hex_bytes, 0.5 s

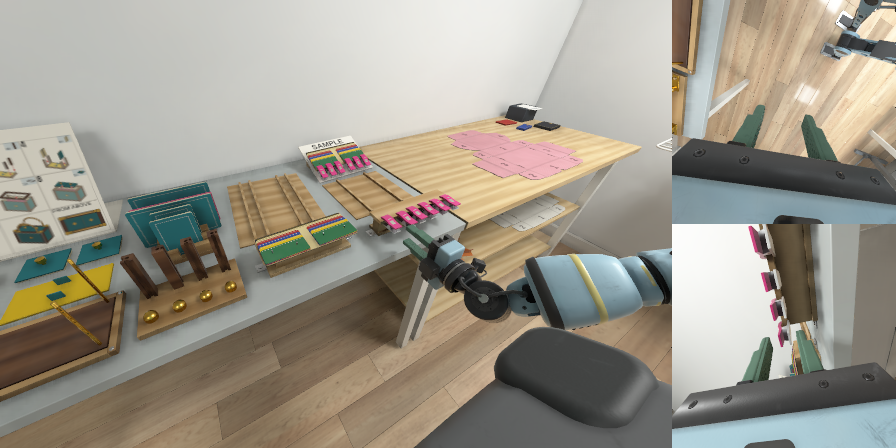R 180 401 459, -48 -1 88, 1 100 1, 34. L -423 255 -71, 0 100 0, 65 0 -76, 52. Base. Camera 467, 0 62 78, 100 0 0

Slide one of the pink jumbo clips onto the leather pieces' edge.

76A7F89B47B381680EB1F800800800800800800881800800800
